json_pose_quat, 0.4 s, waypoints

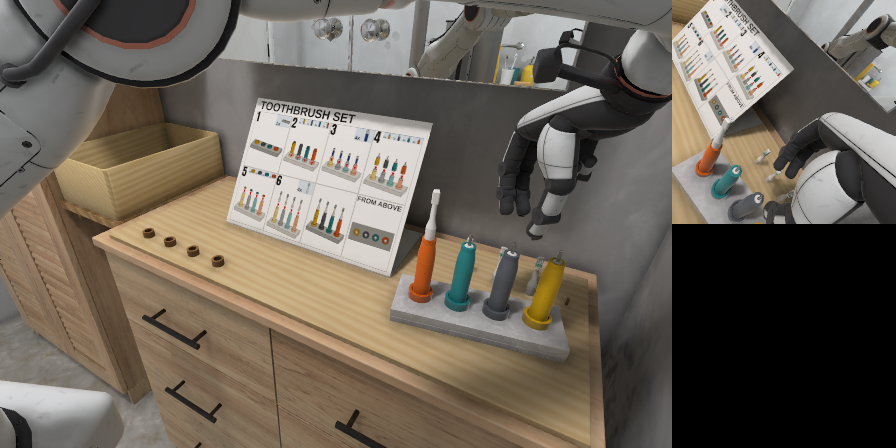R 419 -612 213, -1 2 -100, 100 10 0, 44, tips 21 34 177, 34 99 178, 9 100 178, -14 57 94, -31 56 85. Camera -77 -392 455, 87 9 -49, 11 -99 2
{"arm": {"position": [0.419, -0.612, 0.213], "rotation": [0.009, -0.672, -0.740, -0.005], "gripper": 0.044, "thumb": [0.021, 0.034, 0.177], "index": [0.034, 0.099, 0.178], "middle": [0.009, 0.100, 0.178], "ring": [-0.014, 0.057, 0.094], "little": [-0.031, 0.056, 0.085]}}

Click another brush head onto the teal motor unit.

{"arm": {"position": [0.494, -0.688, 0.139], "rotation": [0.005, -0.799, -0.602, 0.002], "thumb": [0.021, 0.033, 0.177], "index": [0.033, 0.100, 0.178], "little": [-0.030, 0.056, 0.085]}}
